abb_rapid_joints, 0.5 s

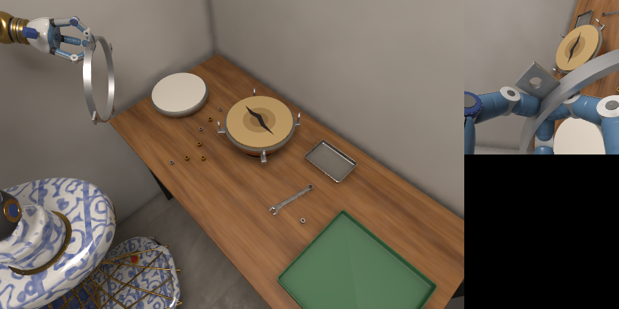R joints -83 19 0 104 -69 86 -64, 343 366 1202, 90 -27 -34, -36 -4 -93, 2, tips 0 -10 132, 5 7 133, -6 6 132. Torso joints 567. Base. Camera 488 -382 1642, 13 54 -83, 94 -34 -7
MoveAbsJ [-83.0,19.2,-0.4,104.0,-68.6,86.4,-63.8], vmax, fine, tool0;
g_MoveTo 1.8;
Set_thumb [0.0,-10.1,132.4];
Set_index [4.8,6.6,132.6];
Set_middle [-5.6,6.4,132.4];
Set_torso [567.5];
Set_base [0.0,0.0,0.0];

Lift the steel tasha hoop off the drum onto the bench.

MoveAbsJ [-76.9,12.9,-4.0,111.8,-67.9,85.9,-62.4], vmax, fine, tool0;
g_MoveTo 8.0;
Set_thumb [0.0,5.0,119.9];
Set_index [-14.1,-7.7,111.5];
Set_middle [13.0,-7.4,112.1];
Set_base [0.0,-0.1,0.0];
